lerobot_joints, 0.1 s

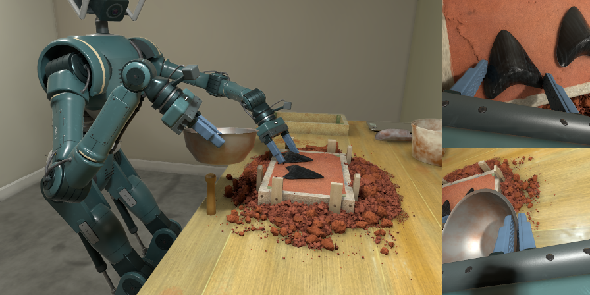R joints 19 39 20 123 -128 96 11, 480 -375 1030, 74 15 -65, 7 -99 -15, 9. L joints 72 18 -81 78 -132 57 40, 625 0 879, 57 -27 -78, -44 -90 0, 87. Torso joints 370. Camera 630 -1088 1240, -19 94 -30, 98 20 0
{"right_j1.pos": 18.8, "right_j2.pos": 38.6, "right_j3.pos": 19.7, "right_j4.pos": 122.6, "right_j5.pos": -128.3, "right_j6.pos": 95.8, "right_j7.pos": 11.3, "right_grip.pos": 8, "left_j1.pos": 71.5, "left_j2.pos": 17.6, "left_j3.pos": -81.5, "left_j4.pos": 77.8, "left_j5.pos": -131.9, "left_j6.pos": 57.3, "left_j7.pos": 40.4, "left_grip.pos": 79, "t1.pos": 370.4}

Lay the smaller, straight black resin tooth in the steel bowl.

{"right_j1.pos": 18.8, "right_j2.pos": 38.5, "right_j3.pos": 19.8, "right_j4.pos": 122.6, "right_j5.pos": -128.2, "right_j6.pos": 95.9, "right_j7.pos": 11.4, "right_grip.pos": 0, "left_j1.pos": 71.5, "left_j2.pos": 17.6, "left_j3.pos": -81.5, "left_j4.pos": 77.7, "left_j5.pos": -131.9, "left_j6.pos": 57.2, "left_j7.pos": 40.4, "left_grip.pos": 65, "t1.pos": 370.4}
